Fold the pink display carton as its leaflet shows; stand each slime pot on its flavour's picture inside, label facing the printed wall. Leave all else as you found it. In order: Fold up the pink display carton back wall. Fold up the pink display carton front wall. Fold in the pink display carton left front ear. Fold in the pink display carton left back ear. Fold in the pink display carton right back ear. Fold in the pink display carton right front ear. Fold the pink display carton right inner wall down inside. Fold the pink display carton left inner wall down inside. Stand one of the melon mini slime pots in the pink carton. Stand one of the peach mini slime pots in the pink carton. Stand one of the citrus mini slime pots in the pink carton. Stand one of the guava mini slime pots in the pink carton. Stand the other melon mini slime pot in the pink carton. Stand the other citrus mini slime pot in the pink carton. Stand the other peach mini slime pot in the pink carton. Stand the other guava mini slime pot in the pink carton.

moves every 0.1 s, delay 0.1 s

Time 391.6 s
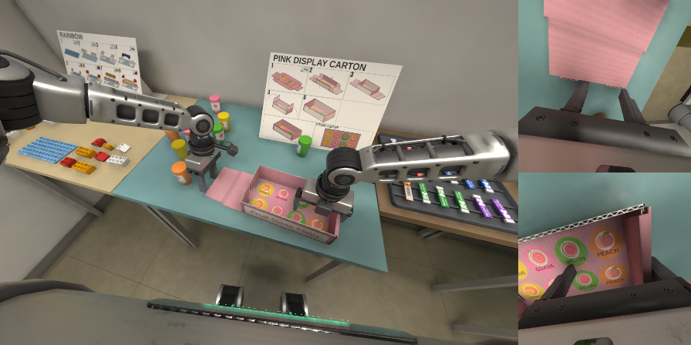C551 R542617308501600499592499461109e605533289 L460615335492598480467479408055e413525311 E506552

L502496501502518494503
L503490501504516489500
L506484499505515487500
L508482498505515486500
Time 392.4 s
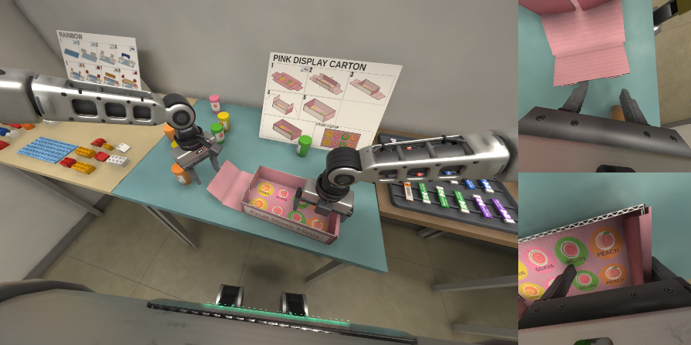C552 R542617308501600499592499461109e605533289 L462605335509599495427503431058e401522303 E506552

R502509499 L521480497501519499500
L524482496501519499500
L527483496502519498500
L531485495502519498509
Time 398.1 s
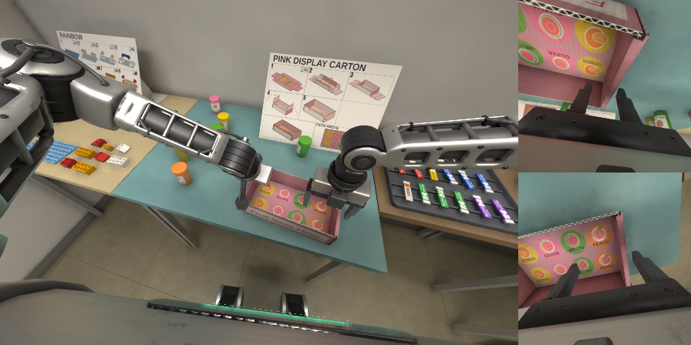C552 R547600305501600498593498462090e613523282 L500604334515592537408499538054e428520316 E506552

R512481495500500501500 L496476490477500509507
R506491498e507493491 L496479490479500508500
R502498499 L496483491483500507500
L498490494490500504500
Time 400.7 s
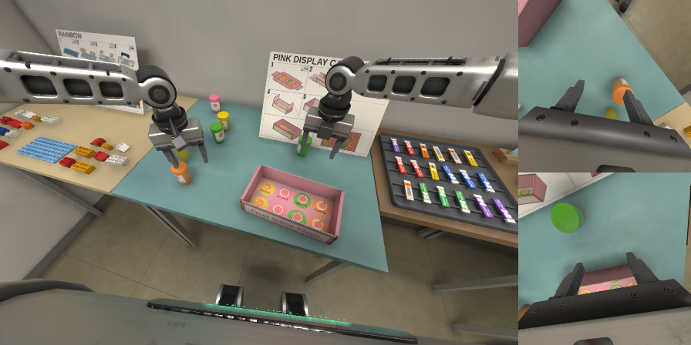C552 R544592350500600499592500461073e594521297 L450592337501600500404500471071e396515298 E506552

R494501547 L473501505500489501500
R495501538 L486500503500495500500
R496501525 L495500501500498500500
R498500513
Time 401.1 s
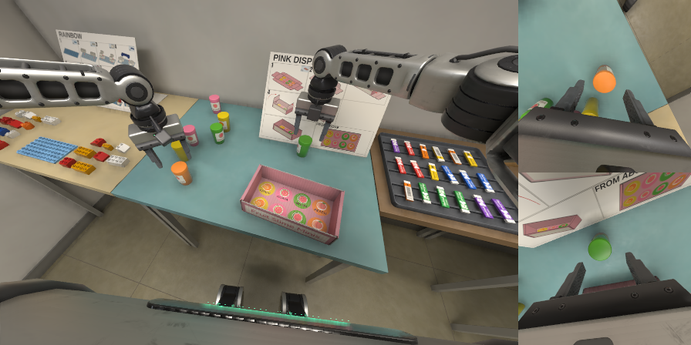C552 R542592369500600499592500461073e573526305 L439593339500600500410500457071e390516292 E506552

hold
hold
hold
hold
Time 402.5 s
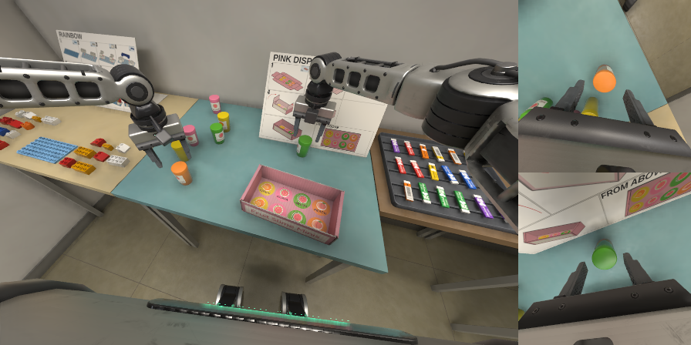C552 R542598370500600500592500461065e571529306 L439593340500600500410500457071e390516292 E506552

R500510500500500500477
R500505500
hold
hold
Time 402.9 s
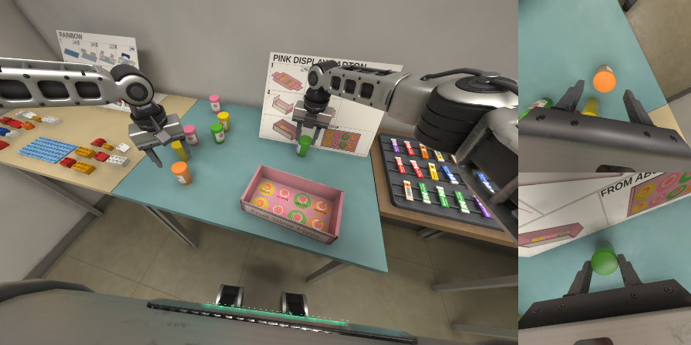C552 R542601371500600500592500461046e570532306 L439593340500600500410500457071e390516292 E506552

hold
R500502500
R500500499500499500500
R500492497500495500500
R499481493500488500500
R497471484500479500500
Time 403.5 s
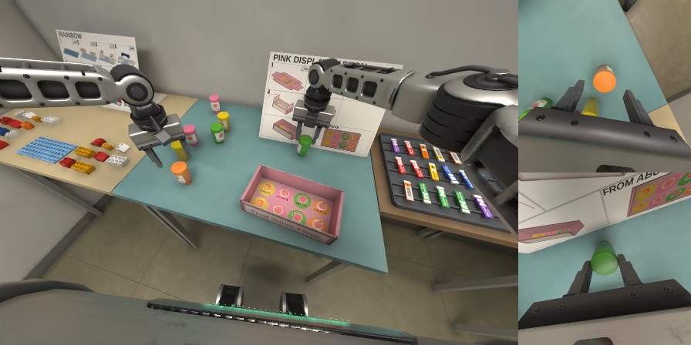C552 R541597369500600500595500470046e573529305 L439593340500600500410500457071e390516292 E506552

R496466474500473500500e529476492 L500499500
R496466468499470500500e529476490
R495469464499469500500e527477488
R494476460499469500500
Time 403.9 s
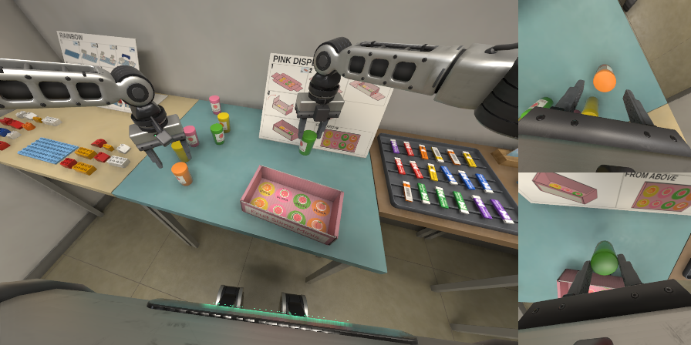C552 R540585358500600500600500508046e583522302 L439593340500600500410500457071e390516292 E506552

R494483456499469500500
R494490455500469500500
R493496454500469500500
R493499454499469500500e515497490
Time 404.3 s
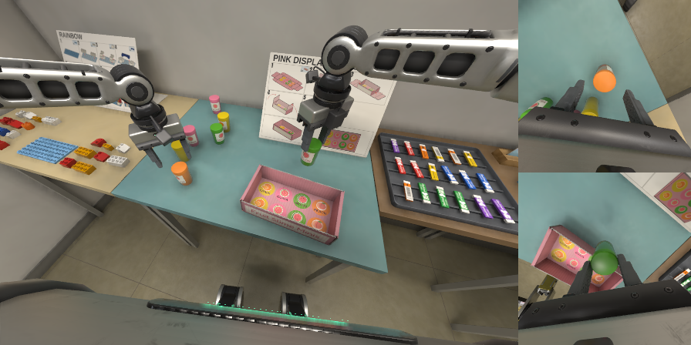C552 R537579339500600501585499553046e594516297 L439593340500600500410500457071e390516292 E506552

R493500457499471500500e513497491
R495500466499477500500e508498494
R496499477499484500500
R498500488499492500500
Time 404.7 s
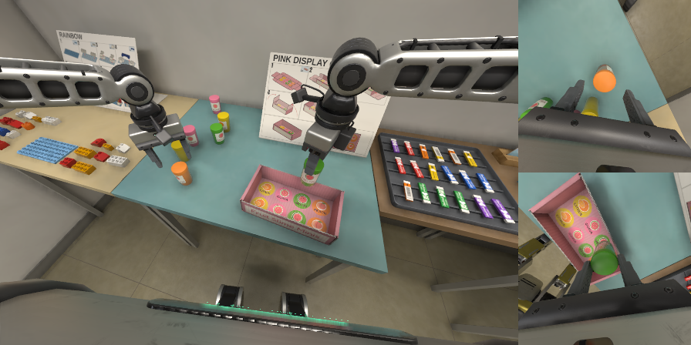C552 R535578322500600500558500581046e600515293 L439592340500600500410500457071e390516292 E506552

hold
hold
hold
R500508500
R500519500500499500500 L500501500500500500497
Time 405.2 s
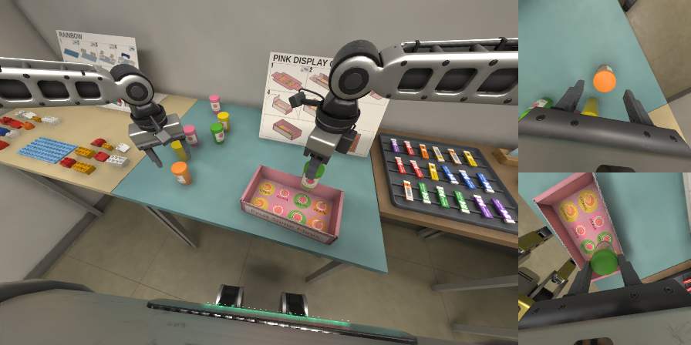C552 R534578320500600500555500584046e600515292 L439592340500600500410500457071e390516292 E506552

R500530500 L501506500
R500536500501499500500 L501512499500500500497
R500535500501499500500 L501516499
R500529500500498500500e497513503 L501517500
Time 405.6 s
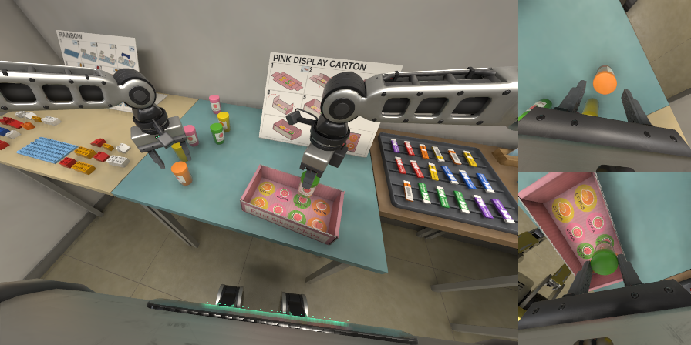C552 R534591320500600500554500584046e600521293 L440595339500600500410500457065e390517292 E506552

R500520500e497508503 L501514500
R500512500e498503502 L500510500500500500478
R500506500e499501500 L500505500
R500503500500500500510e500502500
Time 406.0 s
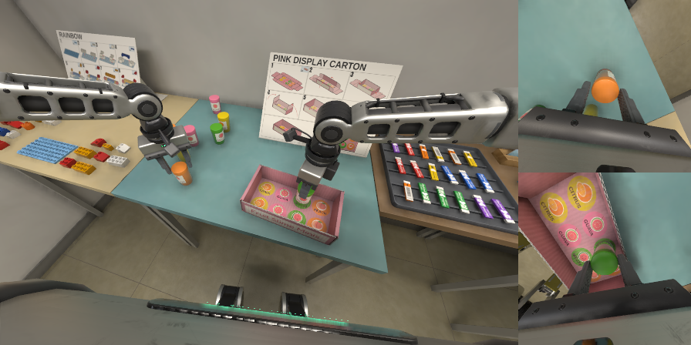C552 R534600320500600500552500585046e599526294 L440601340500600500410500457046e391519294 E506552

R500503500500500500507
R500500501 L500499499
R500491500 L504491498
R502482499 L510480496500499500500
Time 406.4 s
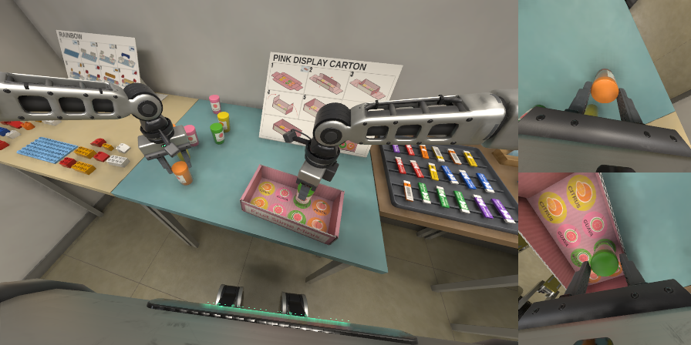C552 R534601320500600500552500585053e599526294 L440601339500600500410500457046e391519294 E506552

R511480496 L523473492500498500500
R522482493500500500505 L534471487500498500500
R534487489 L540470485500498500500e516482512
R543493485500500500504 L541470484499497500500
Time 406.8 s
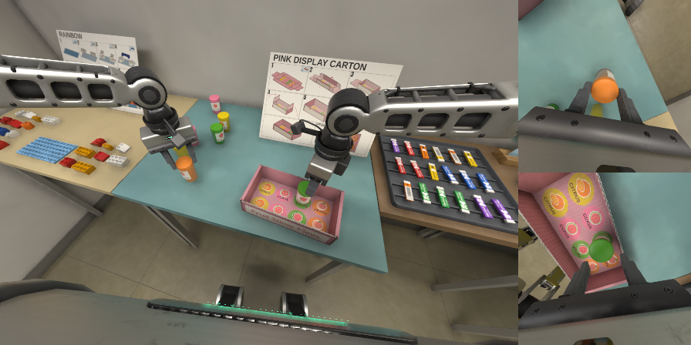C552 R539593318500600500552500585058e604522290 L450591336500600500411500455046e393515295 E506552

R547496484 L543475483499497500500
R547497484499500500504e531498459 L546481482500497500500
R547497484e527498457 L548488482500497500500
R548497484500500500504e525501454 L549494481500498500500e537489520
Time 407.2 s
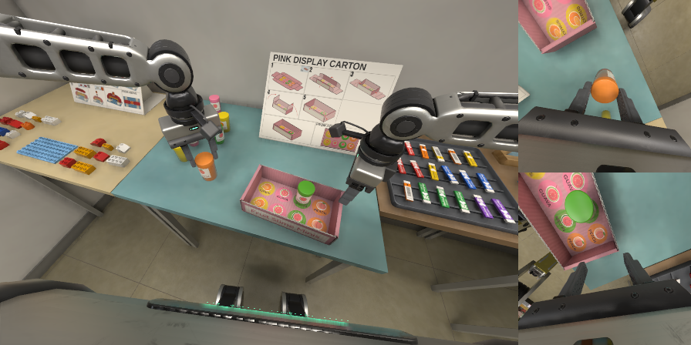C552 R559590312500600500552500585066e619521274 L469580328500600499413499451046e404507303 E506552

R548497484 L549498481500498500500e540490519
R546498485 L550500481500497499500e543494517
R538498488 L549500481500497499500e545496514
R528498491 L549499481500497500500e547497512
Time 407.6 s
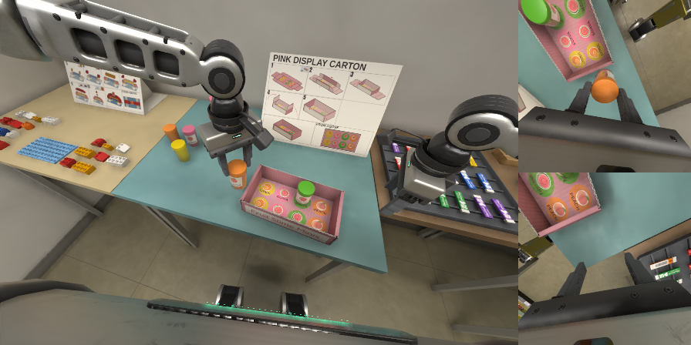C552 R580589305499600500552500586070e629522252 L491578320499600500415499448046e422504311 E506552

R515499495 L549500481500497500500e549499509
R505500499500500499503 L550500481500498499500e549500505
L549500481500498499500e549500501
R499500500 L549499481500497500500e549502498
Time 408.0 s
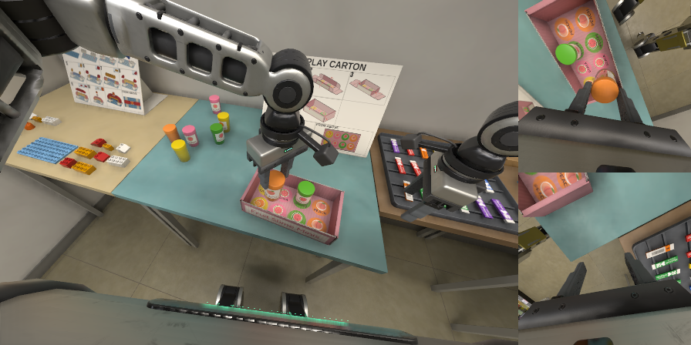C552 R588589302500600500552500586073e630523245 L516579310500600499417499444046e450503315 E506552

L549500481500497500500e549503494
L547500482500498499500e545503491
L538499485500498499500
L526499489
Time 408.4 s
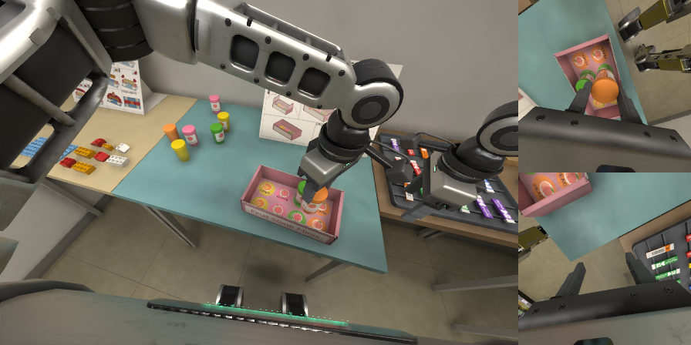C552 R588589302500600500552500586073e630523245 L537578302500600499419499441046e469505312 E506552

L513500495
L504500499
hold
hold
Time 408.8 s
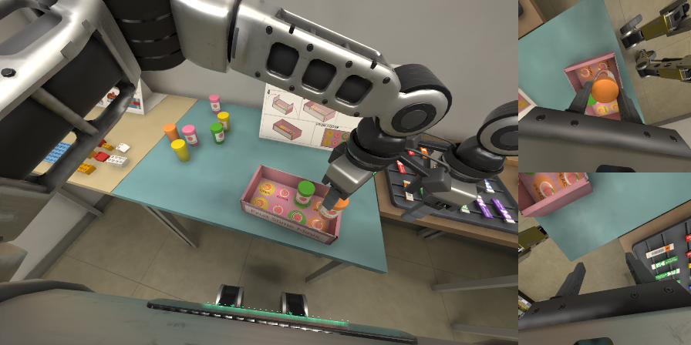C552 R588589302500600500552500586073e630523245 L542578300500600499420499440046e473505311 E506552

L500508500
L500519500
L500529500
L499535500e507516501
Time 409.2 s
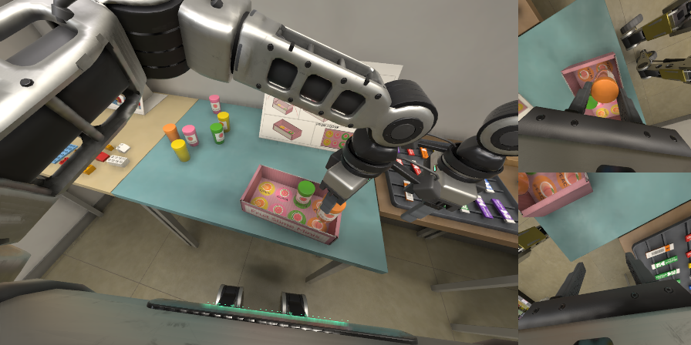C552 R588589302500600500552500586073e630523245 L542584300500600499420499440046e473508311 E506552

L500535500
L500529500
L500520500
L500512500
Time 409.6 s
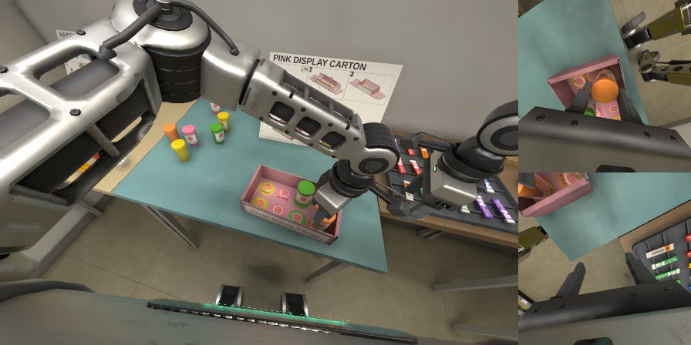C552 R588589302500600500552500586073e630523245 L542598300500600499420499440046e476515312 E506552

L500507500
L500503500500500500510
L500502500500500500507
hold
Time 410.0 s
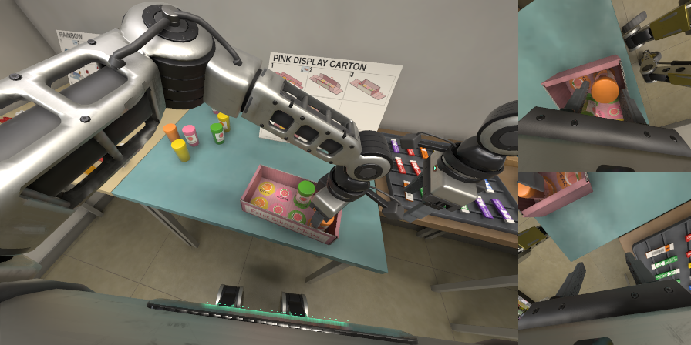C552 R588589302500600500552500586073e630523245 L542601300500600499420499440055e476517312 E506552

hold
L500498500
L500491500
L498483501
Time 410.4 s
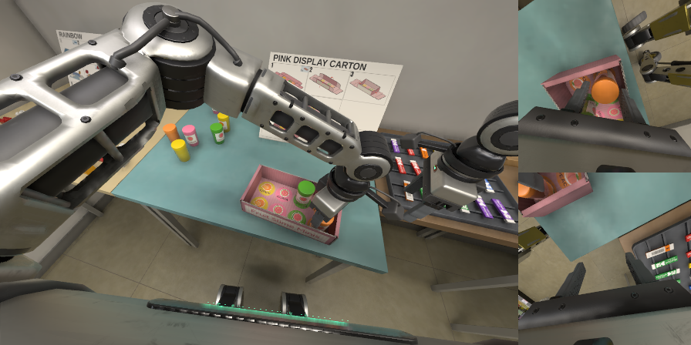C552 R588589302500600500552500586073e630523245 L542600300500600499420499440053e476517312 E506552

L490480506500498500500
L479482513500495500503e477483506
L468489520500492500500e468485508
L460496524500490500500e461491509
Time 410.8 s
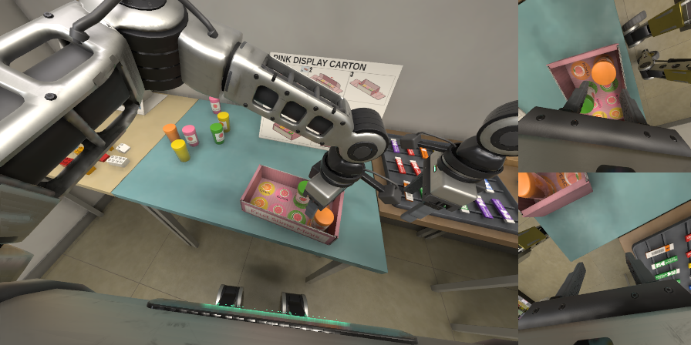C552 R588589302500600500552500586073e630523245 L533592305500600500424500434056e466511314 E506552

L456499525500489501500e458492507
L455500526500488501500
L456500527500488500500
L456501527500488500504
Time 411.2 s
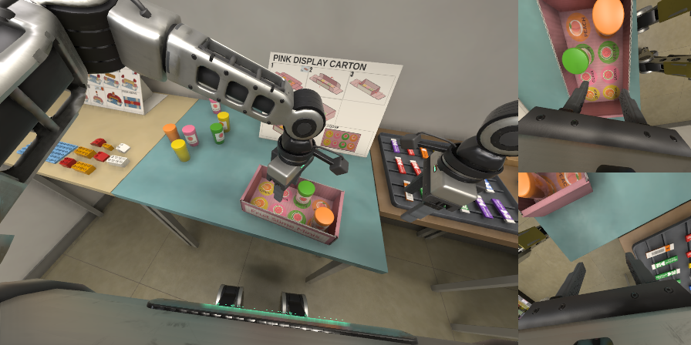C552 R588589302500600500552500586073e630523245 L516592315500600500436500423056e452508316 E506552

L456501526500488501500e461497497
L456500526500489501500e464497495
L456500526500489500500e463498493
L455501526500488500504
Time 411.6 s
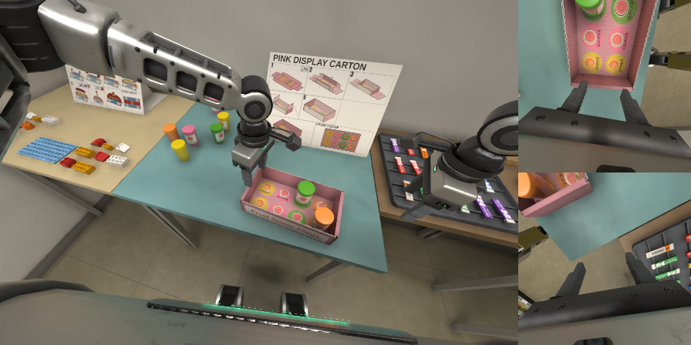C552 R588589302500600500552500586073e630523245 L496592327500600500450500413060e434508315 E506552

L456501526500488501500
L457500527500488501500
L456500526500489500500e473502489
L455501526500489500503
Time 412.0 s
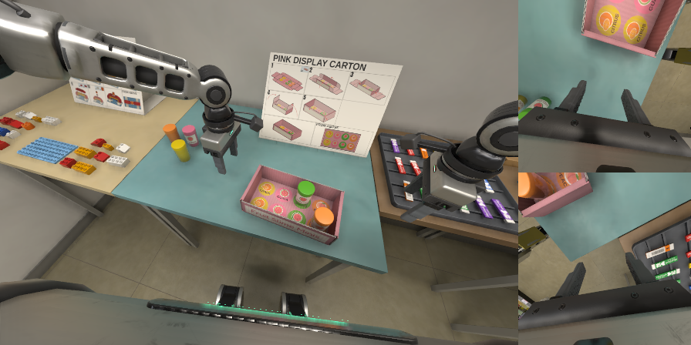C552 R588589302500600500552500586073e630523245 L474592340500600499469499405064e415509310 E506552

L456500527500488500500
L456500526500488501500
L456500526500489501500e486502492
L456501526500489501504
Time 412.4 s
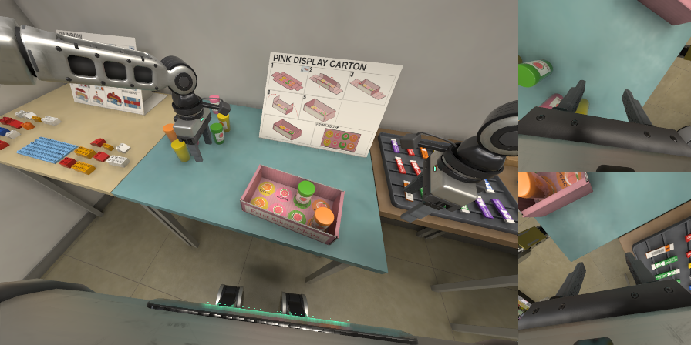C552 R588589302500600500552500586073e630523245 L457592350500600499484499401067e408511306 E506552

L457500527501488500500
L457501526501488500500
L462501523500491500500
L469500518500494501500
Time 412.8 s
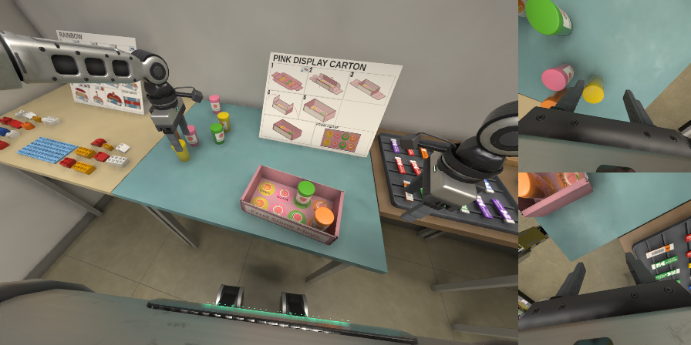C552 R588589302500600500552500586073e630523245 L435593363500600499503499400071e403515304 E506552

L483500510
L495500503
hold
hold
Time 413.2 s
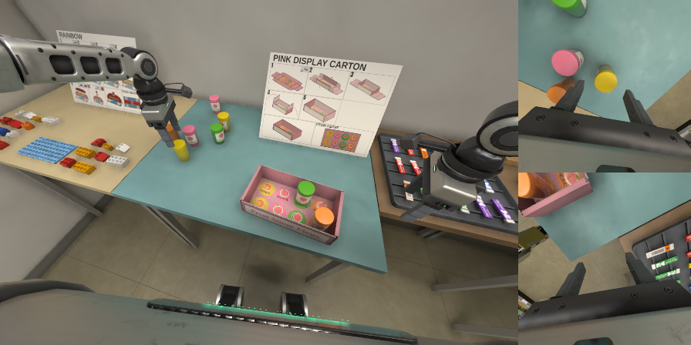C552 R588589302500600500552500586073e630523245 L431593366500600499506499400071e402516304 E506552

L501506500500500500497e502499501
L501512500500500500494
L501516500
L500517499
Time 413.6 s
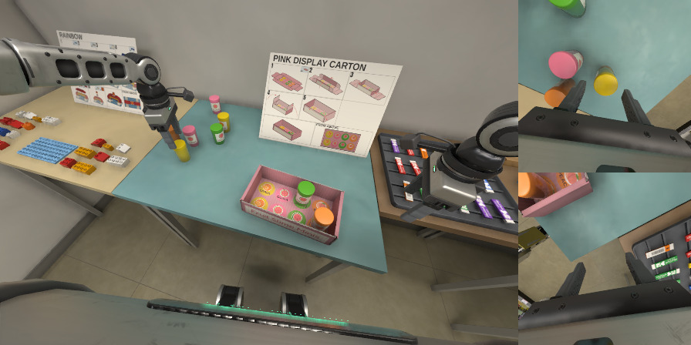C552 R588589302500600500552500586073e630523245 L431596366500600499506499400065e403516304 E506552

L501514499
L501510500500500500478
hold
hold
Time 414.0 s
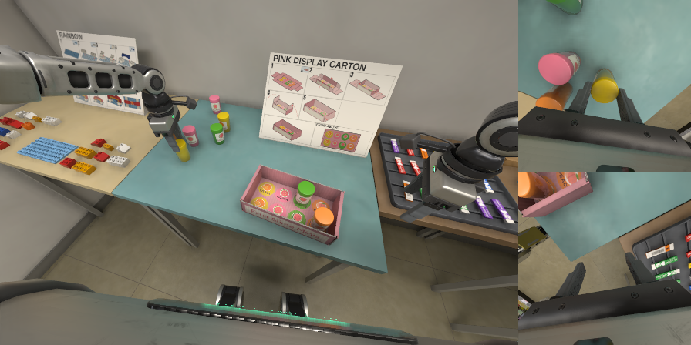C552 R588589302500600500552500586073e630523245 L431601366500600499506499400046e404519305 E506552

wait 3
L500500499500499500500
L504493497500494500500
L509483494500487500500
L520477486501477500500
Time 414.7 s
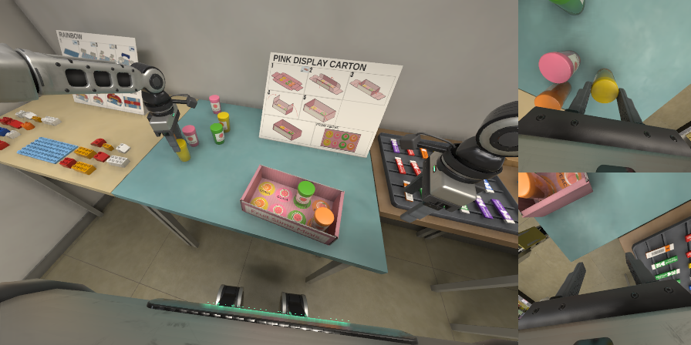C552 R588589302500600500552500586073e630523245 L433600364500600499512499401046e404518305 E506552

L531477479501469500500
L537477475500466500500
L539477473499465500500e503487499
L539477473499465500500e504489500
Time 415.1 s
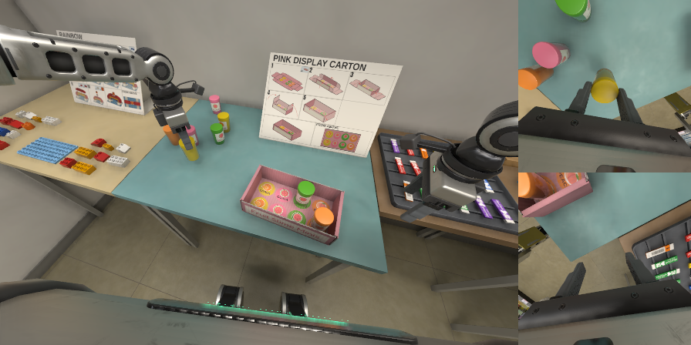C552 R588589302500600500552500586073e630523245 L447589355500600500555500417046e403512303 E506552

L539478473500465500500e508487502
L540481472500465500500e513484504
L542486471500465500500e518484506
L543491471500464500500e522485508
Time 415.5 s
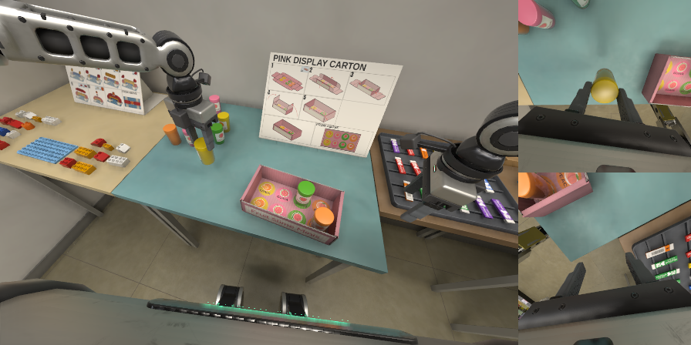C552 R588589302500600500552500586073e630523245 L464580343499600500590500456046e406505304 E506552

L543495470500464500500e526486509
L543498470500465499500e529487509
L543500470499465499500e533488509
L542500471499465500500e536488508
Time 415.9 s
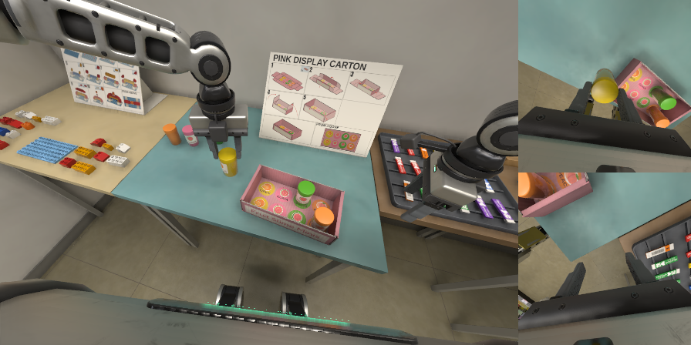C552 R588589302500600500552500586073e630523245 L483578329500600500600500508046e418499307 E506552

L540499472500466500500e537488506
L532499478500473500500e530490503
L522500484500482500500
L511500493500491499500
